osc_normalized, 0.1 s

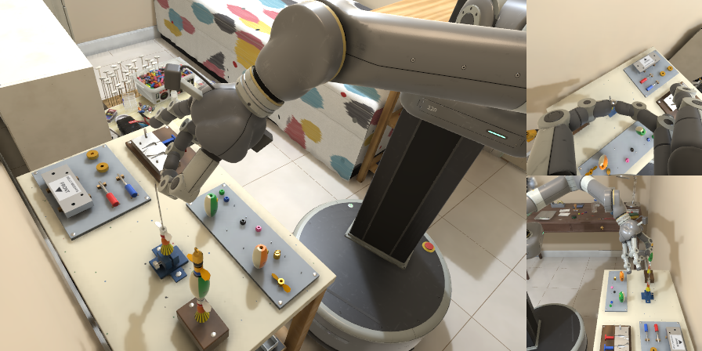R 635 -300 234, 41 -52 -75, -78 -62 0, 4, tips 0 -16 158, 30 101 173, 0 11 160, -30 102 173. Base. Camera 888 0 623, -62 -34 -71, -56 82 9

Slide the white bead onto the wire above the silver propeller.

[0.012, -0.006, -0.004, 0.013, 0.004, 0.000, 1.00, 0.000, 0.000, 0.000, 0.000, 0.000, 0.000, 0.000, 0.000, 0.000, 0.000, 0.000, 0.000, 0.000, 0.000, 0.000]
